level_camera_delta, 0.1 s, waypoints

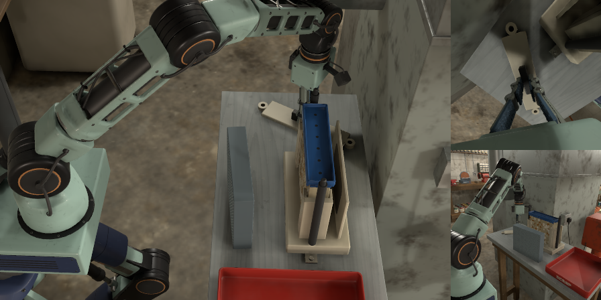R 185 994 1005, -1 100 1, -54 0 -84, 15. Base. Camera 1032, 0 74 67, 100 0 0

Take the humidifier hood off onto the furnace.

R500502500500500500546 B499500500
